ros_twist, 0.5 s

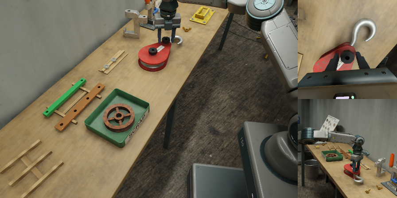R 476 -524 71, -1 -1 -100, -99 -17 1, 50. Camera 465 313 639, 7 -63 -77, -99 -12 1

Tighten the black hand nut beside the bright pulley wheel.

twist: {linear: {x: -0.001, y: 0.001, z: 0.001}, angular: {x: 0.00, y: -0.01, z: 0.03}}
gripper: {position: 0.010}
